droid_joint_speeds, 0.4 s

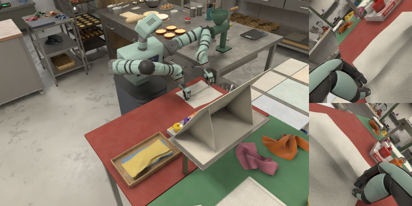R joints 125 21 -101 108 -140 88 -84, 449 89 851, 0 0 -100, 100 0 0, 2, tips 13 34 103, 17 46 104, 3 50 104. L joints 61 104 -54 139 75 -66 88, 445 304 872, -1 0 -100, -100 1 1, 10, tips 13 -28 104, 17 -50 105, 4 -51 105. Torso joints 152. Base. Camera 1376 -781 1828, -66 43 -62, 59 80 -7

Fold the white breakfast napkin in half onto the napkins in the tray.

[0.00, 0.00, 0.00, 0.00, 0.00, 0.00, 0.00, 1.00, 0.000, 0.000, 0.000, 0.000, 0.000, 0.000, 0.000, 0.000, 0.000, 0.12, 0.07, 0.04, 0.04, 0.60, -0.23, -0.13, 0.87, 0.000, 0.000, 0.000, 0.000, 0.000, 0.000, 0.000, 0.000, 0.000, 0.000, 0.000, 0.000, 0.000]
